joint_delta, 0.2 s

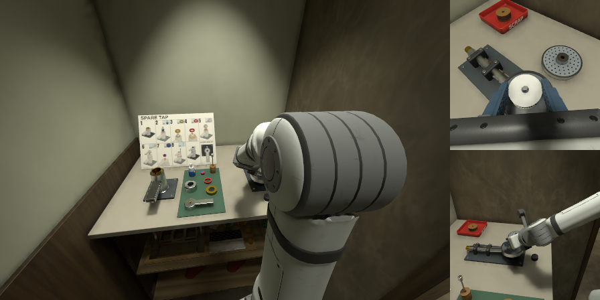R joints 15 1 127 -72 33 -81, 495 -238 942, 41 -65 -65, -85 -53 0, 50. Torso joints 312. Base. Camera 8 120 1369, 82 -29 -49, -34 -94 0

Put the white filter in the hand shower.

R501508504487496516496 B500500500
